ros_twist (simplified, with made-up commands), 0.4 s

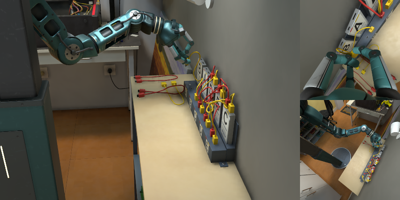R 280 -563 176, -6 -61 -79, 6 79 -62, 17, tips 0 15 120, 15 9 151, -15 9 151. Base. Camera -957 -283 688, 87 -10 -48, -11 -99 0

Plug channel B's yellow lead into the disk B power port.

twist: {linear: {x: 0.011, y: -0.102, z: 0.037}, angular: {x: -0.70, y: 0.03, z: 0.10}}
gripper: {position: 0.002}
thumb: {thumb_x: 0.000, thumb_y: 0.000, thumb_z: 0.000}
index: {index_x: 0.000, index_y: 0.000, index_z: 0.000}
middle: {middle_x: 0.000, middle_y: 0.000, middle_z: 0.000}
cmd_vel: {linear: {x: 0.000, y: 0.000}, angular: {z: 0.000}}
